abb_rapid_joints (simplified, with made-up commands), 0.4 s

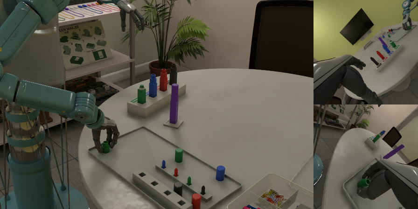R joints -54 11 36 118 73 -48 -64, 127 -399 24, 0 0 -100, 95 31 0, 29, tips 15 25 124, 21 69 125, 4 68 125. L joints 68 23 -52 56 101 -69 -65, 592 103 234, 4 -26 -97, -17 95 -26, 96, tips 15 12 123, 21 -106 124, 4 -106 125. Torso joints 353. Base. Camera -444 -1375 747, 56 69 -45, 78 -62 2
T_ROB_R: MoveAbsJ [-53.9,10.6,36.4,117.5,73.1,-48.5,-63.8], v10, fine, tool0;
T_ROB_R: g_MoveTo 28.5;
T_ROB_R: Set_thumb [15.3,24.6,124.3];
T_ROB_R: Set_index [21.1,68.6,125.3];
T_ROB_R: Set_middle [3.8,67.6,125.1];
T_ROB_L: MoveAbsJ [67.7,23.4,-52.2,56.1,100.5,-68.9,-64.5], v10, fine, tool0;
T_ROB_L: g_MoveTo 96.0;
T_ROB_L: Set_thumb [15.2,12.0,123.1];
T_ROB_L: Set_index [21.2,-105.7,124.2];
T_ROB_L: Set_middle [4.1,-106.2,125.3];
Set_torso [352.9];
Set_base [0.0,0.0,0.0];

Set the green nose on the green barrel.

T_ROB_R: g_MoveTo 7.2;
T_ROB_R: Set_thumb [14.9,28.5,124.4];
T_ROB_R: Set_index [21.1,62.4,125.3];
T_ROB_R: Set_middle [3.8,61.3,125.3];
Set_base [0.2,0.1,0.0];
